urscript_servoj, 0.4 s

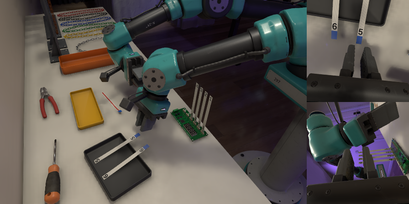R joints 6 71 38 66 98 158, 779 -123 139, -16 99 1, 2 1 -100, 20. L joints -14 68 54 141 -52 51, 806 -14 60, 32 11 -94, 30 -95 -1, 15. Camera 912 395 517, -23 -72 -66, -95 30 1
servoj([0.1111, 1.2404, 0.6694, 1.1534, 1.7087, 2.7647]) # right
rq_move(201) # right
servoj([-0.2460, 1.1821, 0.9406, 2.4665, -0.9000, 0.8937]) # left
rq_move(214) # left

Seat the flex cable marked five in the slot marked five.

servoj([-0.2366, 1.2155, 0.9330, 2.4451, -0.8754, 0.9006]) # left
